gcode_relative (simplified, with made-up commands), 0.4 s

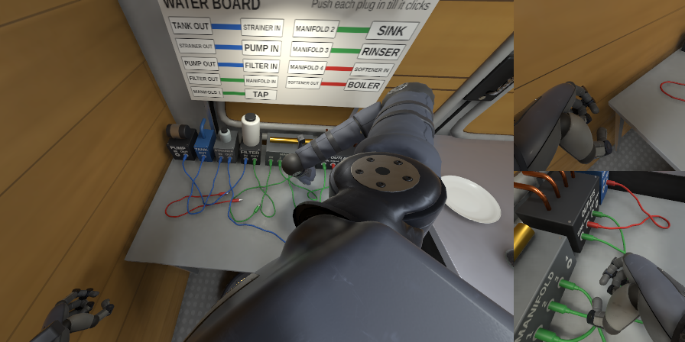R 298 -494 76, 49 -24 -84, -74 -62 -26, 12, tips 18 28 106, 17 66 108, 7 43 74, -10 40 66, -21 39 59. L 367 242 152, 18 -46 -87, -93 -36 0, 14, tips 17 -27 106, 17 -67 108, 7 -43 75, -10 -40 66, -22 -39 59. Base. Head -43 54. Camera 101 -50 702, 43 -40 -81, -68 -73 0

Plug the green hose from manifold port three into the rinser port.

T1 G91 G1 X0.9 Y97.7 Z1.2 A-3.5 B3.9 C-8.9 S14.1
T2 G91 G1 X0.0 Y0.0 Z0.0 A0.0 B0.0 C0.0 S13.8
